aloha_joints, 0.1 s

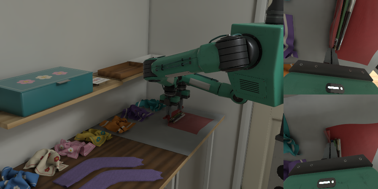R joints 37 7 -24 68 19 -101 -91, 677 -178 48, -1 -1 -100, -94 -34 1, 2. L joints 72 6 -104 65 80 -69 -7, 626 -26 47, -1 0 -100, -94 -34 0, 2. Torso joints 739. Base. Camera -526 1200 689, 72 -63 -30, -65 -76 3
[1.263, 0.103, -1.807, 1.136, 1.391, -1.209, -0.126, 0.02, 0.649, 0.119, -0.412, 1.179, 0.333, -1.757, -1.589, 0.02, 0.739, 0.000, 0.000, 0.000]

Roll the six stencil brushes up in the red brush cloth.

[1.264, 0.103, -1.810, 1.142, 1.385, -1.208, -0.117, 0.00, 0.639, 0.123, -0.411, 1.197, 0.328, -1.752, -1.579, 0.00, 0.739, 0.000, 0.000, 0.000]
